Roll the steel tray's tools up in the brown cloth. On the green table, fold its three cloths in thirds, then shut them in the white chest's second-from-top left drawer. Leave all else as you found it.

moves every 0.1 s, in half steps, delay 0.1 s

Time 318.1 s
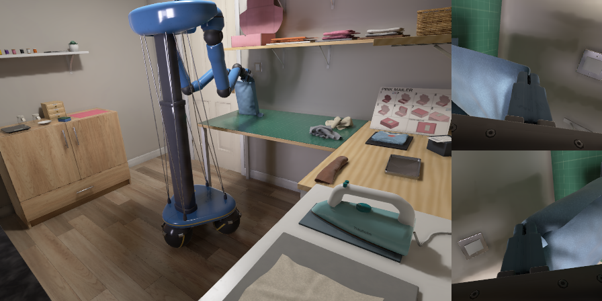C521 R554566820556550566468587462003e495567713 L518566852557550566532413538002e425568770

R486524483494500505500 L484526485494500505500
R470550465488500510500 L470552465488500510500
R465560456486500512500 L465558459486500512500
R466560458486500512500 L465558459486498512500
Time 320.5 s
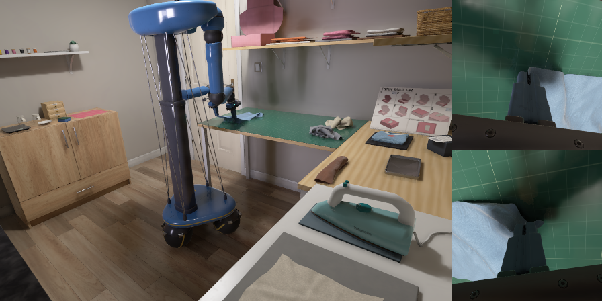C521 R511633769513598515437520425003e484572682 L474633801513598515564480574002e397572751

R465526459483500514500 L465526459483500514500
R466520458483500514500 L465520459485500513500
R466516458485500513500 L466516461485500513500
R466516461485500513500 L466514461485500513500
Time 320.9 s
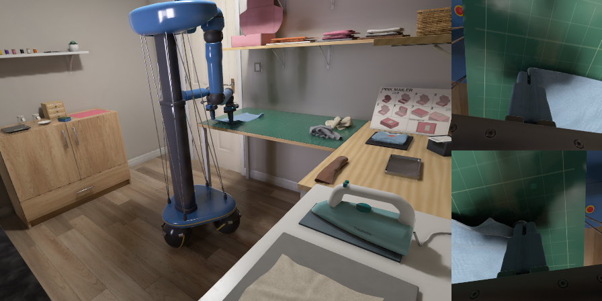C521 R504637761504600504435506424003e483572681 L467637793504600505565494576002e396572750

R466516461485500513500 L465514459485500513500
R469512464486500512500 L467514462485500513500
R480506477491500508500 L480508477491500508500
hold
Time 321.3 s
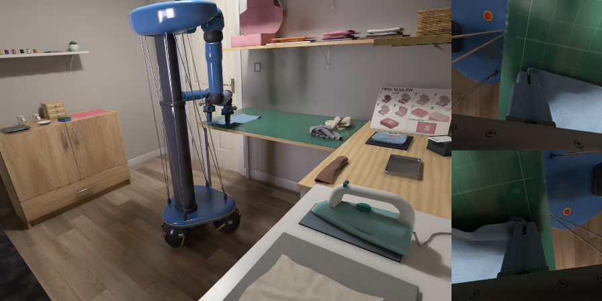C521 R497640753494600494435492424003e483572679 L460640784495600494565508576002e394572749

hold
hold
R502500499
R496500495498502501500 L497500497498500501500
R485500486495506504500 L488500489495506504500
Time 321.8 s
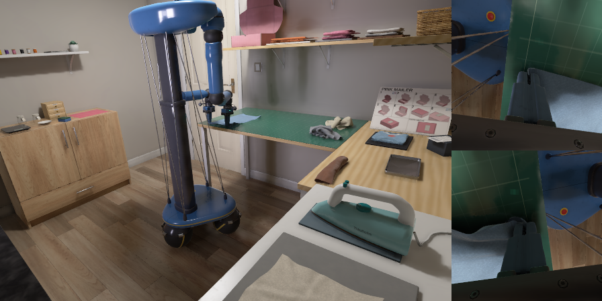C521 R497640752494600493435491424003e483572679 L460640784495600493565508576002e394572749

R478498477492510507500 L480498483494510508500
R478494477492510507500 L480496483492510509500
R481488484494510505500 L485490486492510507500
R493480495 L497478497497506503500
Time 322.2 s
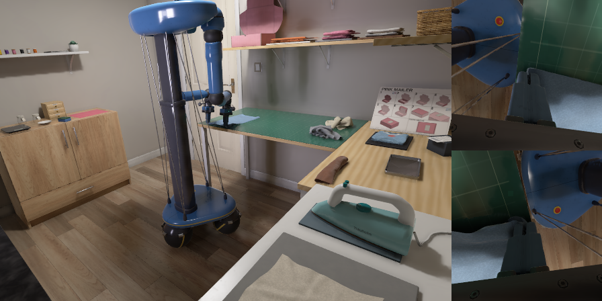C521 R493640749490599489431485429003e483572677 L456640781490599489569515571002e393572749

R505470503502502499500 L505470506502502499500
R512462511505500496500 L512464514505500496500
R515460514503500495500 L516460515505500496500
R517460517503500495500 L517460517505500496500
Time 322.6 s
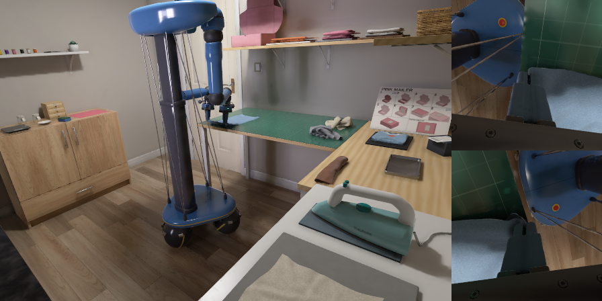C521 R493632749490599491429486431003e483572677 L458633782490599490571514569002e394572749

R521462519505500496500 L523462520505500496500
R525466523503500497500 L527466525505500496500
R528470526503500497500 L529470528503500497500
R532472528503500497500 L532472531503500497500
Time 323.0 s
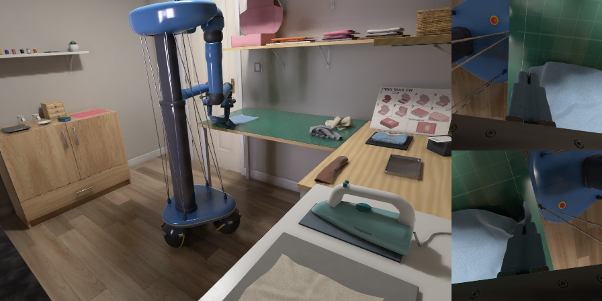C521 R498624754493600493429490430003e483572681 L463625787494600494571509570002e398572752

R533474529502500496500 L535474531503500497500
R533478529503500495500 L535476531503500497500
R532482531 L533480532503500497500
R533488532500500500500 L534488534
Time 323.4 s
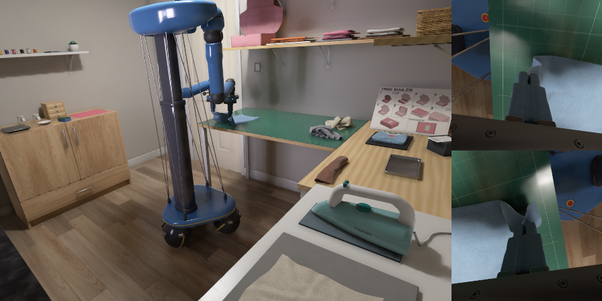C521 R506619760496600496429494430003e485572688 L470619794496600496571506570002e406572756

R536494532498500501500 L537496534498500501500
R537500534497500503500 L538502535495500504500
R538504535497500503500 L538504535
R537506534497500503500 L538506535498500504500
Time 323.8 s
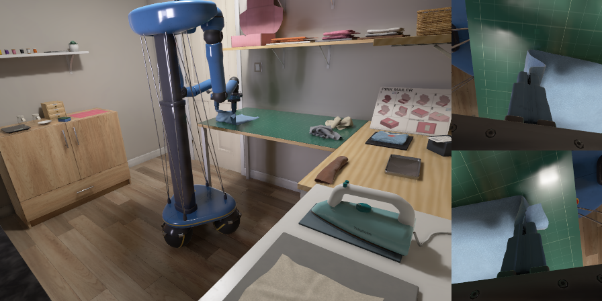C521 R512618767495600494429492430003e488571696 L477618801495600494571508570002e414571761

R535510531495500504500 L536510535498500504500
R533516529495500504500 L534516534495500504500
R530522529494500505500 L533522529494500505500
R530526529494500505500 L533526529494500505500
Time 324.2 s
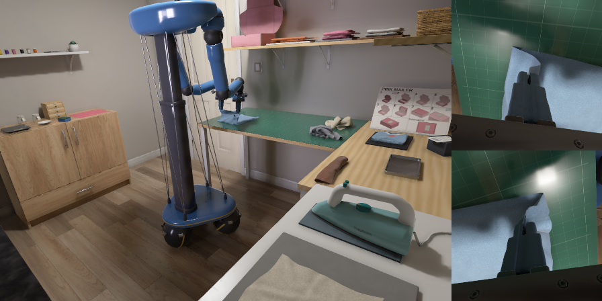C521 R521621775491599491429487430003e495568709 L487622809491599491570513570002e427567771

R532528528495500507500 L532528531494500505500
R529530528495500507500 L530530529495500507500
R527530525494500505500 L528530526495500507500
R524530522495500504500 L525530523495500504500
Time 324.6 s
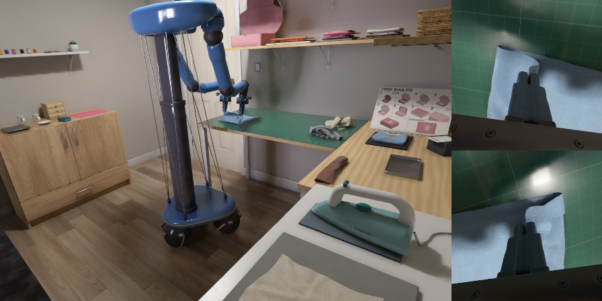C521 R528628781486598486430480431003e502563719 L493628816486598486570520569002e438561779

R521532519497500503500 L523532520497500503500
R518534518497500503500 L520534517497500503500
R516530515 L516530515
R509516508 L508516509
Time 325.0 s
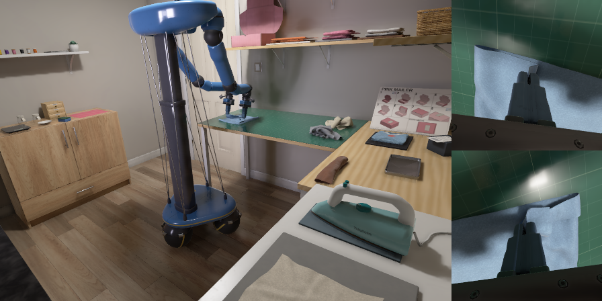C521 R532636785483597483431476432003e507557728 L498636820483597483569524568002e447553786

L501504502
hold
hold
hold
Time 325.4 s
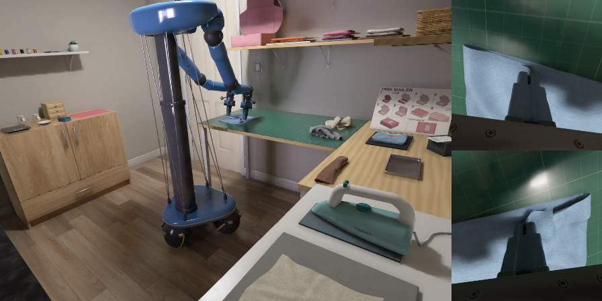C521 R533637786483597483431476432003e507557728 L499637821483597483569524568002e448553787

hold
R500500500 L500500500
L499498498
R499498498
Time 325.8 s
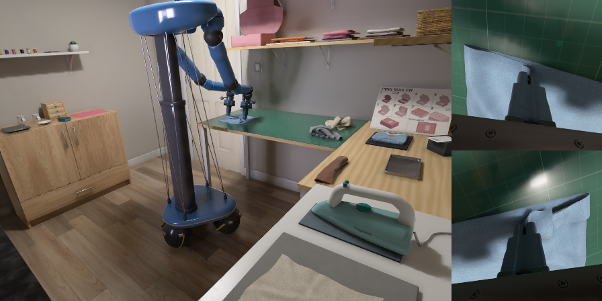C521 R533637786483597483431476432003e507557728 L499637821483597483569524568002e448553787

hold
hold
R503512500505500496500
R505524503511500491527
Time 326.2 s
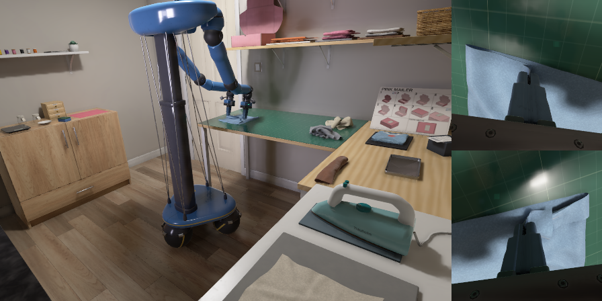C521 R533637786484597483431476432003e507557728 L499637821483597483569524568002e447553786

R503518503 L500500500
hold
hold
hold
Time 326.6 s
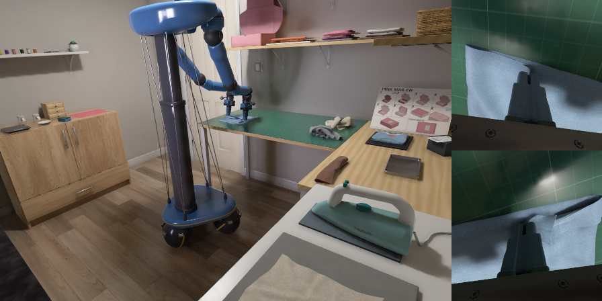C521 R534640786487598488430482431005e506559726 L499637821483597483569524568002e447553786

hold
R502496499502500499500
R503484497505500496500
R507472496506500492500
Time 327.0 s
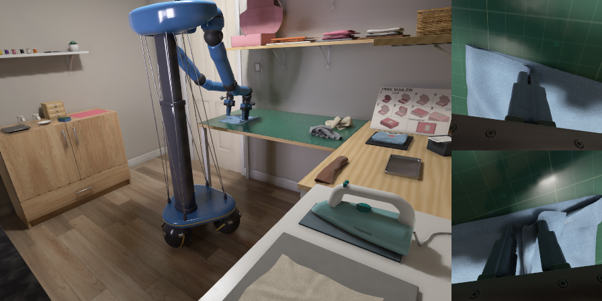C521 R534639786488599488430483431030e505560724 L499637821483597483569524568002e447553786

R513470494506500492500
R519472489508500493500
R530478480509496492500
R539486469509490492500
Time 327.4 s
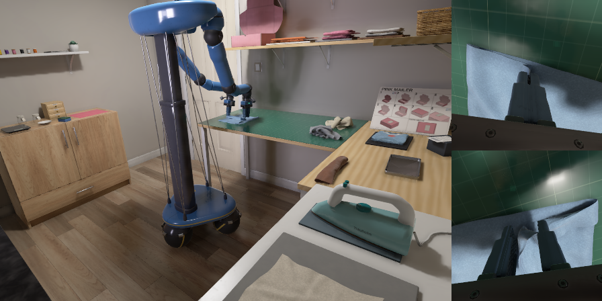C521 R538633784494600494429492430030e503564717 L499637821483597483569524568002e447553786

R545492461508488493500
R547494460506490492500
R529496475503494495500
R509498492
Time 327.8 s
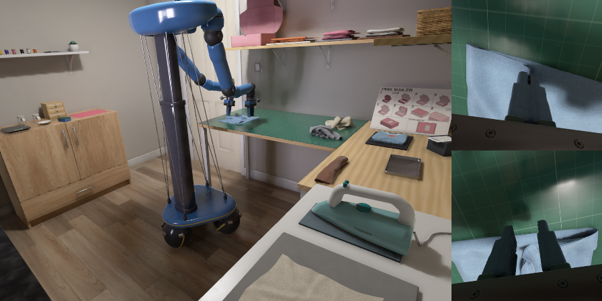C521 R547631776500600500435500424030e502566711 L499637821483597483569524568002e447553786

hold
L498500501498502501500
hold
L500498500500500500500
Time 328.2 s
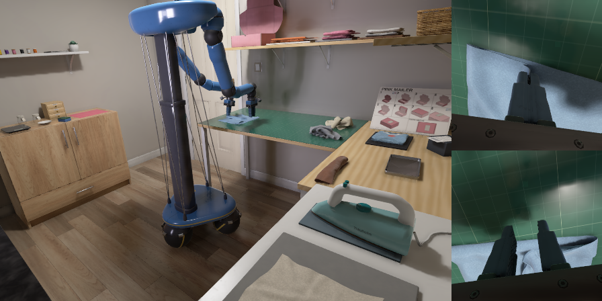C521 R547631776500600499435500424030e502566711 L499637821483597483569524568002e448553787

R499500498
hold
hold
L500500500
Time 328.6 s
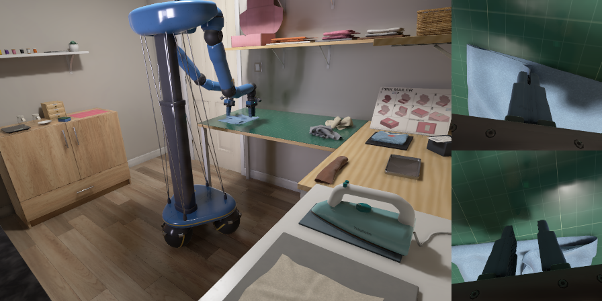C521 R547631776500600499435500424030e502566711 L499637821483597483569524568002e448553787

R491500511
R474498528
R461498541502500499503
R460498545
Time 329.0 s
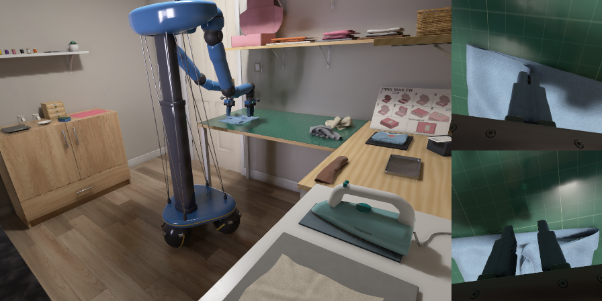C521 R543631782500600500435500424030e501566713 L499637821483597483569524568002e448553787

R460498545500500500504
R457496545
R468498533
R486498515
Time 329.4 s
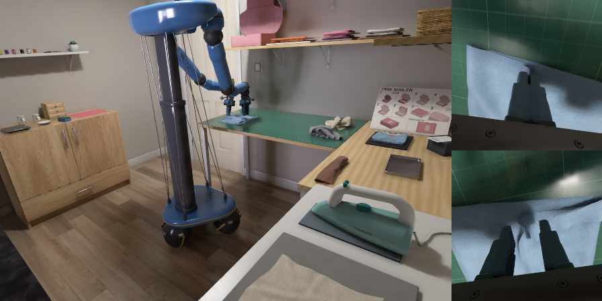C521 R535631790501600500435500424034e500564718 L499637821483597483569524568002e448553787

R497500503
hold
hold
hold
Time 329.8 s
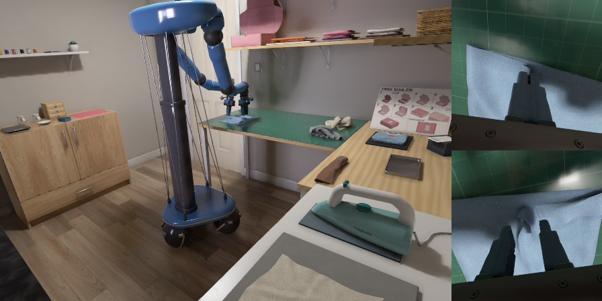C521 R534631791500600500435500424034e500564719 L499637821483597483569524568002e448553787

hold
R490504503500500500496
R480508507500500500492
R475510508
R477512507
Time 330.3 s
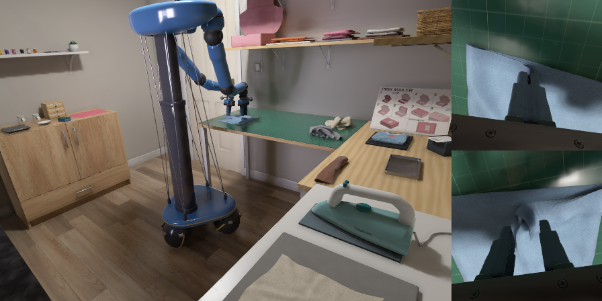C521 R532632792500600500435500424034e500564719 L499637821483597483569524568002e448553787

R485516505
R496522501
R500524500
R502522499
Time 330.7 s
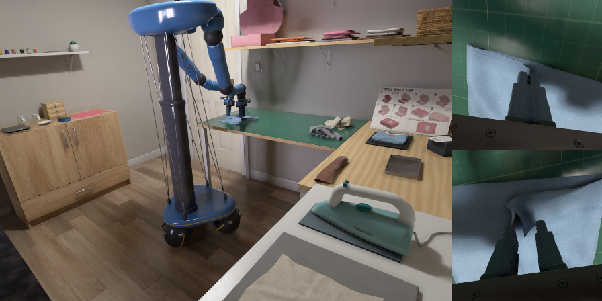C521 R528636793500600500435500424026e499563720 L499637821483597483569524568002e448553787

R500512500
hold
hold
hold
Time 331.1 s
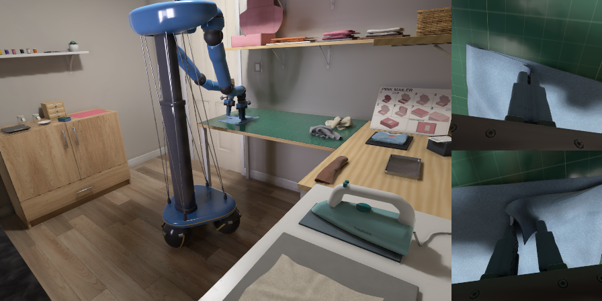C521 R528639793500600500435500424026e499563721 L499637821483597483569524568002e448553787

R502500499500500500474
hold
R500500500
hold
hold
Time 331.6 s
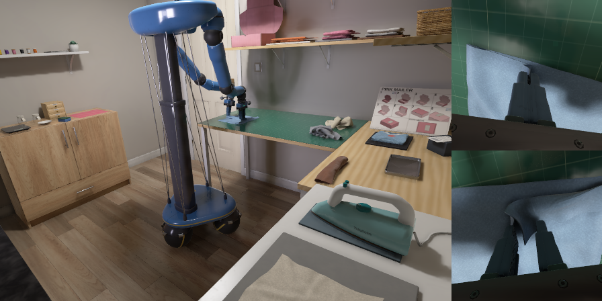C521 R529639793500600500435500424024e499563721 L499637821483597483569524568002e448553787

hold
hold
hold
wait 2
R514480488 L499490498506494495500
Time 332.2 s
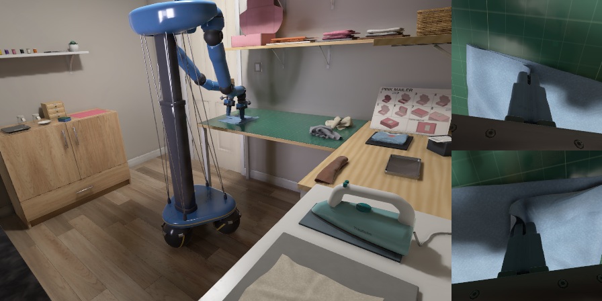C521 R529639793500600500435500424002e499563721 L499637821483597483569524568002e448553787

R526460478 L496478498512490490500
R529454472 L495474497514490488500
R527456474 L495476497512490490500
R517474483 L496486498508494493500
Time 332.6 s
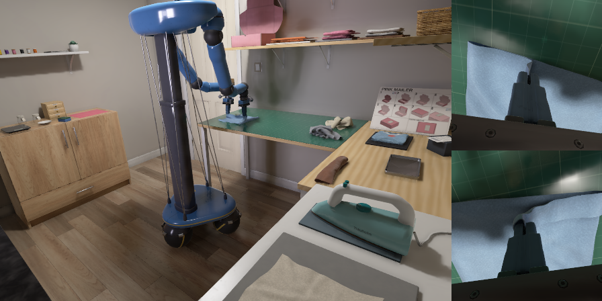C521 R534631789500600500435500424002e499565717 L498633820491599490566513574002e440559781

R506492495
hold
hold
hold
